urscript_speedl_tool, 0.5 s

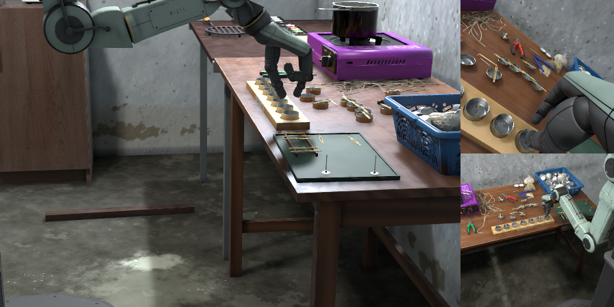R 138 401 1670, 7 100 2, 99 -7 14, 5, tips 19 39 149, 21 73 150, 8 53 90, -13 48 79. Camera 480, 0 31 95, 100 -1 0

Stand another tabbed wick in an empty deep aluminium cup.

speedl(in_tool([-0.221, 0.000, 0.000, -0.01, 0.00, 0.01]), a=5)
rq_move(243)
set_thumb([0.000, 0.000, 0.000])
set_index([0.000, 0.000, 0.000])
set_middle([0.000, 0.000, 0.000])
set_ring([0.000, 0.000, 0.000])
